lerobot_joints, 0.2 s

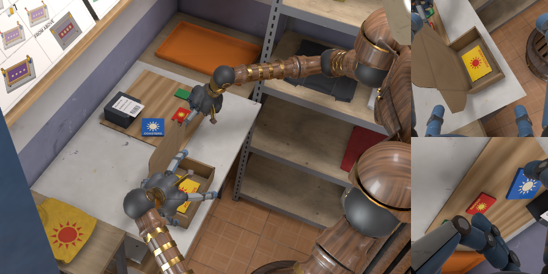R joints 86 52 -106 109 32 -76 51, 625 -445 126, 35 -13 -93, 87 -31 37, 0, tips 0 33 118, 92 0 179, 0 -3 160, -93 0 179. L joints 58 49 -84 109 93 -82 47, 559 53 314, -20 -72 -67, -98 8 20, 195, tips 0 110 179, 110 0 179, 0 -110 179, -110 0 179. Torso joints 574. Base. Camera 367 880 1555, 10 -64 -76, -97 -24 7
{"right_j1.pos": 85.7, "right_j2.pos": 51.5, "right_j3.pos": -105.7, "right_j4.pos": 109.2, "right_j5.pos": 31.8, "right_j6.pos": -75.9, "right_j7.pos": 50.7, "right_grip.pos": 0, "right_thumb_x.pos": 0.0, "right_thumb_y.pos": 32.8, "right_thumb_z.pos": 118.0, "right_index_x.pos": 92.5, "right_index_y.pos": -0.1, "right_index_z.pos": 179.3, "right_middle_x.pos": 0.0, "right_middle_y.pos": -2.8, "right_middle_z.pos": 159.8, "right_ring_x.pos": -92.7, "right_ring_y.pos": 0.0, "right_ring_z.pos": 179.2, "left_j1.pos": 58.1, "left_j2.pos": 48.5, "left_j3.pos": -83.9, "left_j4.pos": 109.3, "left_j5.pos": 92.8, "left_j6.pos": -82.4, "left_j7.pos": 46.7, "left_grip.pos": 100, "left_thumb_x.pos": 0.0, "left_thumb_y.pos": 109.7, "left_thumb_z.pos": 178.8, "left_index_x.pos": 109.8, "left_index_y.pos": 0.0, "left_index_z.pos": 178.8, "left_middle_x.pos": 0.0, "left_middle_y.pos": -109.8, "left_middle_z.pos": 178.8, "left_ring_x.pos": -109.8, "left_ring_y.pos": 0.0, "left_ring_z.pos": 178.8, "t1.pos": 574.3, "forward.pos": 0.0, "left.pos": 0.0, "turn_left.pos": 0.0}

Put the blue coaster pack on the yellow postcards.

{"right_j1.pos": 81.3, "right_j2.pos": 54.0, "right_j3.pos": -104.1, "right_j4.pos": 103.6, "right_j5.pos": 36.4, "right_j6.pos": -68.9, "right_j7.pos": 42.2, "right_grip.pos": 0, "right_thumb_x.pos": 0.0, "right_thumb_y.pos": 34.0, "right_thumb_z.pos": 118.3, "right_index_x.pos": 92.2, "right_index_y.pos": -0.1, "right_index_z.pos": 179.4, "right_middle_x.pos": 0.0, "right_middle_y.pos": -8.7, "right_middle_z.pos": 155.6, "right_ring_x.pos": -93.4, "right_ring_y.pos": 0.0, "right_ring_z.pos": 179.4, "left_j1.pos": 58.1, "left_j2.pos": 48.6, "left_j3.pos": -83.9, "left_j4.pos": 109.3, "left_j5.pos": 92.9, "left_j6.pos": -82.4, "left_j7.pos": 46.7, "left_grip.pos": 100, "left_thumb_x.pos": 0.0, "left_thumb_y.pos": 109.8, "left_thumb_z.pos": 178.8, "left_index_x.pos": 109.9, "left_index_y.pos": 0.0, "left_index_z.pos": 178.8, "left_middle_x.pos": 0.0, "left_middle_y.pos": -109.9, "left_middle_z.pos": 178.8, "left_ring_x.pos": -109.9, "left_ring_y.pos": 0.0, "left_ring_z.pos": 178.8, "t1.pos": 573.9, "forward.pos": 0.0, "left.pos": 0.0, "turn_left.pos": 0.0}
